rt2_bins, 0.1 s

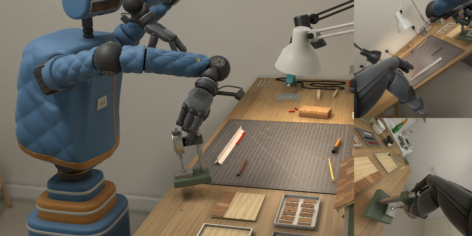R 616 -475 160, -38 -23 -90, 8 -97 22, 7, tips 17 30 123, 25 61 125, 6 45 64, -14 43 56. L 424 -83 279, 0 0 -100, -100 0 0, 96, tips 17 13 122, 29 -106 123, 6 -107 125, -18 -107 121. Camera 1065 -1885 668, -31 91 -29, 95 31 -5

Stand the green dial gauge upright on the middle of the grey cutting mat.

0 133 139 128 128 128 142 255 128 128 128 128 128 128 128 128 128 128 128 128 128 128 128 128 128 128 0 128 128 128 128 128 128 128 128 128 128 128 128
